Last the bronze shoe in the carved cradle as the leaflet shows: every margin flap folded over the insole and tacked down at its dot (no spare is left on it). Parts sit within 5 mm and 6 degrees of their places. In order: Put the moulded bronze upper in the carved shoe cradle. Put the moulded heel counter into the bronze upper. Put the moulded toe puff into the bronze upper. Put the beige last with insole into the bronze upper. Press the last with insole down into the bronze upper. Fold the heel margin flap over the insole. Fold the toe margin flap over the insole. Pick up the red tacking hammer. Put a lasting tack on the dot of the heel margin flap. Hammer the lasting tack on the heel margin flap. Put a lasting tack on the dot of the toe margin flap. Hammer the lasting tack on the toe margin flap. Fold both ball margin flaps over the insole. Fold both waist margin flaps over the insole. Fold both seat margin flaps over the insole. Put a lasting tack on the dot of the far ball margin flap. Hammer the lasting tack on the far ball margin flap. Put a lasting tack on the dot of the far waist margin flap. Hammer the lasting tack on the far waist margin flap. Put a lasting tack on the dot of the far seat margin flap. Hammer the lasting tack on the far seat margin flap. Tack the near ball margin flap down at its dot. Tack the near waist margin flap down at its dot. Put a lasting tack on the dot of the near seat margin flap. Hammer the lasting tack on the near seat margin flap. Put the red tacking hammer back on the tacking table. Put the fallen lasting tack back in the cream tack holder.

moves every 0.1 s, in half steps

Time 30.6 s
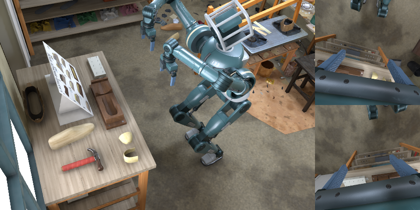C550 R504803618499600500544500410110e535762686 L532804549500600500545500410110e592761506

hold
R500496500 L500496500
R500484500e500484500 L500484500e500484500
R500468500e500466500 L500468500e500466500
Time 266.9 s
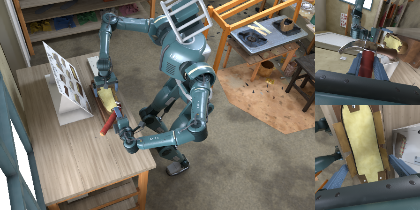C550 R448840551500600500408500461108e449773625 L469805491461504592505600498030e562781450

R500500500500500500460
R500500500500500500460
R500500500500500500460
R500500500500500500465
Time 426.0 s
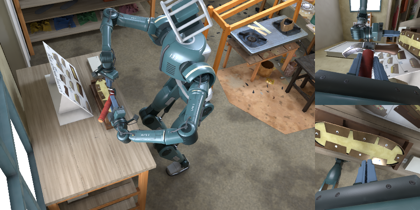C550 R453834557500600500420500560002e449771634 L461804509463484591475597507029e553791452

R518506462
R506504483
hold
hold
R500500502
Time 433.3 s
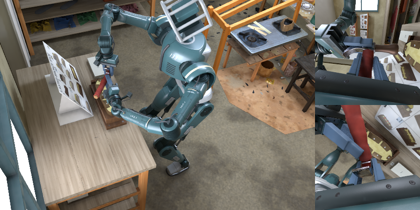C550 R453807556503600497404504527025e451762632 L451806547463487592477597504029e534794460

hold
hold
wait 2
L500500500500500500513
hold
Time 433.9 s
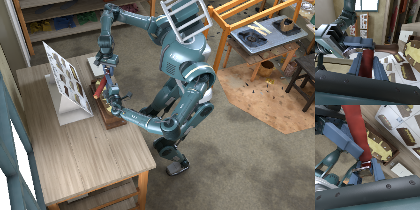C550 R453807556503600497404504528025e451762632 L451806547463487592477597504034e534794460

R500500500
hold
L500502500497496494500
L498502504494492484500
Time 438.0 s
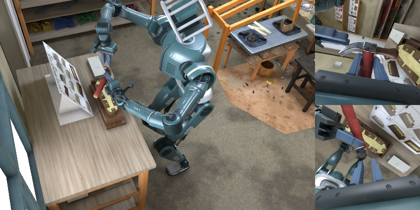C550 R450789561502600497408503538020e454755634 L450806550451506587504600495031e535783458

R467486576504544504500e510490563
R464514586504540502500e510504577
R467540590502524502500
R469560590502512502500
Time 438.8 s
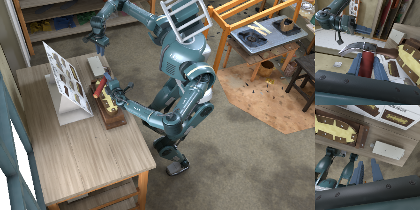C550 R436811600500600500420500560020e459768668 L450806550451506587504600495030e535783458

R473576589
R472576587
R470574587
R470576587e544526554
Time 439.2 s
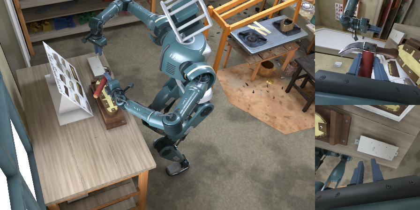C550 R430828620500600500420500560020e467777683 L450806550451506587504600495030e535783458

R470576587
R470574587
R470576587
R475566577
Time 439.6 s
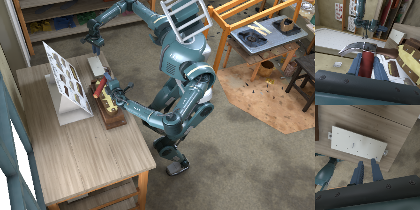C550 R423845640500600500420500560020e476782691 L450806550451506587504600495030e535783458

R481548556
R489526533
R497510512
R500502502
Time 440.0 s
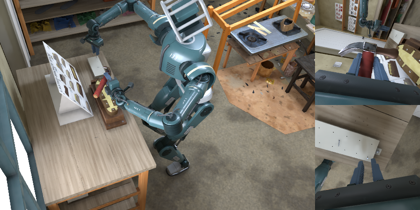C550 R421850646500600500420500560020e478784693 L450806550451506587504600495030e535783458

hold
hold
L497452514506512520500
L496414524512522535500
L496436517508516523500
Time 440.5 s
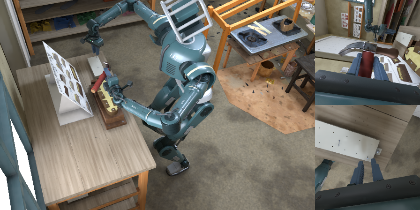C550 R421850646500600500420500560020e478784693 L450797552458497591490600499030e532783460

L500502502501504506500
L505644489479500492500
L510734483466500485500
L502544496496500496500
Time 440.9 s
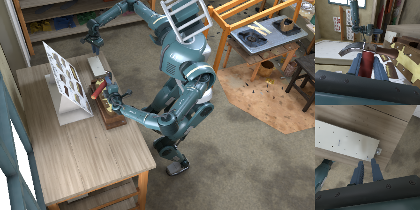C550 R421850646500600500420500560020e478784693 L451821551461509592493599488031e530790461

L493318511525498510500
L500340502518500500500
L510480483502502482500
L504532480498502482500
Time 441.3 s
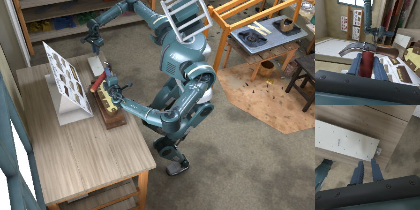C550 R421850646500600500420500560020e478784693 L451800550461501592497600497030e533781460

hold
L502498502500500500500
L500498502
L498496502502500502500
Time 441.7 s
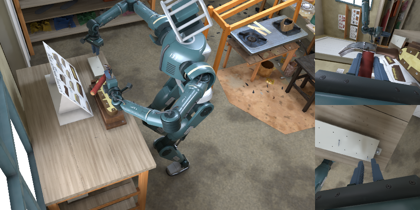C550 R421850646500600500420500560020e478784693 L451802549461503592500600496030e533780460

L495482515505500514500
L495468527506498523500
L496476519506498516500
L498516504498500504500
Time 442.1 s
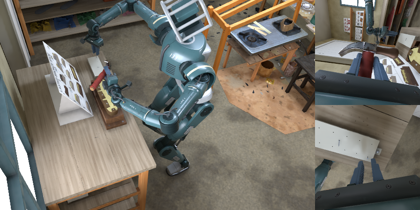C550 R421850646500600500420500560020e478784693 L450798553460496592488599500030e531784460

L505648489479500492500
L510732483466500485500
L502542496496500496500
L493330513523498508500
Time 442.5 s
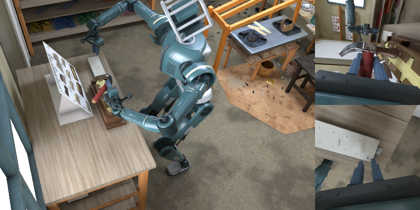C550 R421850645500600500420500560020e478784693 L451821551460506592493599490031e530791461

L494326517521500512500
L502472504504502502500
L504654483481500490500
L510738479466500485500
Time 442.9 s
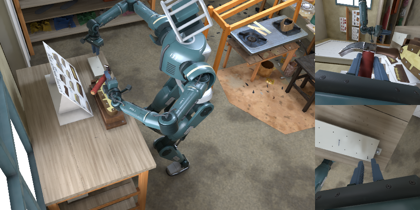C550 R421850646500600500420500560020e478784693 L450814552460505592492599491030e530788461

L504542498496500498500
L493346513523500506500
L485328510535502507500
L493456491528502495500
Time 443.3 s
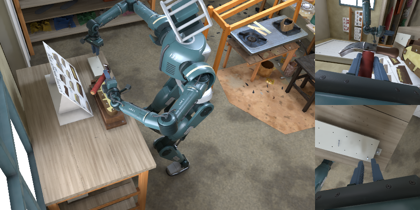C550 R421850646500600500420500560020e478784693 L449802553461495592491600502030e530788461

L501642474499500486500
L509732473472500483500
L504542498496500496500
R500502500498500500496 L496342519521500508500
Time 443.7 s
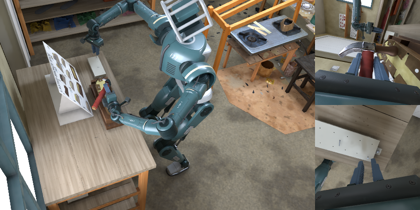C550 R421850645500600500420500560020e478784693 L449824549460498592498600502031e530797462

R498512502498500502500 L490328519521502510500
R500516502498500504500 L500456504502502502500
R502526500499500506500 L507642485479500490500
R500532500497500506500 L512732479466498483500
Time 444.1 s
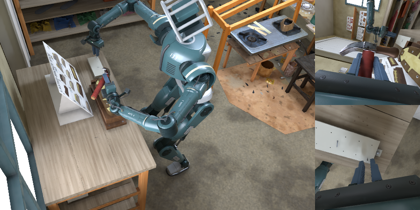C550 R421854646497600499420498560016e479784694 L449816550461496592497600503030e530795462

R500528502 L504542498496500496500
R498518502 L498342516517500506500
R498512500 L502322516504502504500
L520420504477502494500
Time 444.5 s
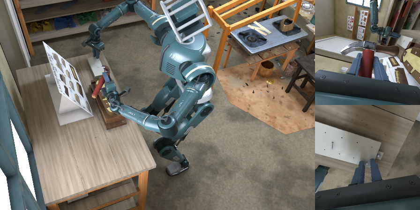C550 R421858646495600498420498560016e479785694 L449803551461493592497600506030e531789461

L518486494479500492500
hold
R500500500
hold
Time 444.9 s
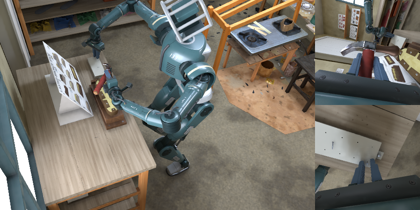C550 R421858646495600498420498560016e479785694 L451802550460503592500600497030e533781459

hold
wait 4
L480502502514500515500
L464504504525500526500
L474504501520500518500
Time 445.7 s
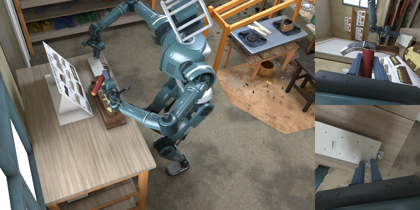C550 R421858646495600498420498560016e479785694 L447802551461491592490599506030e530790462

L496524498505500506500
R502500500500500502500 L519644484479498492500
R500500500 L531728473464498485500
L507544493496500496500
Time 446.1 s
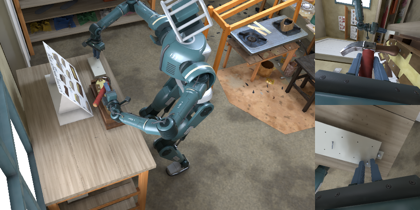C550 R421858646495600498420497560016e480785694 L449826547460498592491600498034e531799462

L484344522519502506500
L496324517511502507500
L531420493492502499500
L528486483489500495500
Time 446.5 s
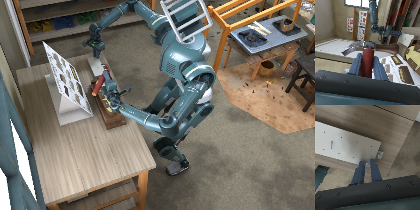C550 R421858646495600498420497560016e480785694 L450802549461493592490599503030e533789460

hold
hold
hold
R500500500500500500484 L506498481
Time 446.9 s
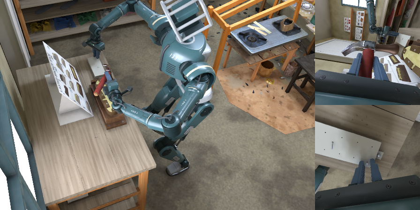C550 R421858646495600498420497560016e480785694 L451802548461495592491600501030e534787459

L514500460502500502500
L522500434502500504500
L527502411503500506500e552492477
R502494500 L530502399503500506500
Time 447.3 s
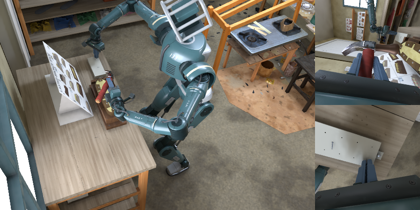C550 R421858646495600498420497560002e479785694 L456802534461493592489599502030e543786455

R502490500 L532502398505500506500
R500482500 L532504398505500506500
R500474498 L532504398505500506500
R501466494 L532502400505500506500
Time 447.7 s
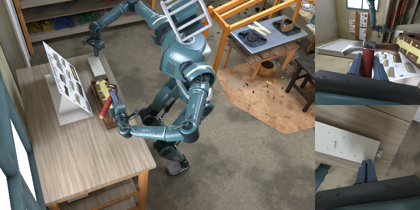C550 R421854646494600498420497560002e480785695 L463803512461489592485599505030e555786451

R506462483 L531502405
R516462454500500498500 L523502427502500504500
R527464425502500496500 L515500452
R533466408e458484466 L506500477e504502498
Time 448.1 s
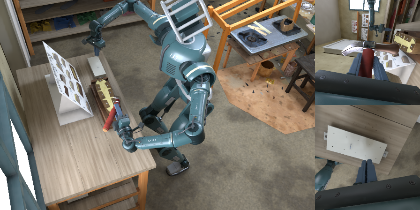C550 R425846636496600498420498560002e477784692 L468804495462487591482598506030e560787450

R538468398502500498500e454482458 L501498494e494496501
R540470396502500496500e449482449
R538472396e448482443 L500498500
R538470396502500496500e447482433 L500500500502500500500
